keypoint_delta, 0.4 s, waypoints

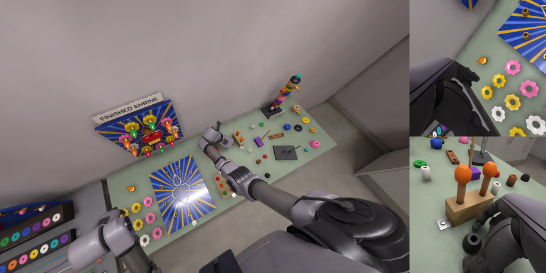R 158 873 360, 13 93 35, 88 5 -47, 27, tips 15 17 124, 23 76 125, 5 44 75, -11 40 66, -27 38 59. L -345 661 -111, -8 90 -43, 42 -36 -83, 96, tips 15 12 123, 26 -105 124, 5 -106 125, -16 -106 122, -40 -102 103. Base. Head -28 66. Camera 887, 0 91 41, 100 0 0

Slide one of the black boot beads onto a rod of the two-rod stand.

R500500501504500496493500502t500505500i499496500m500500500r500500500l500500501 L500500500t500500500 B500500500
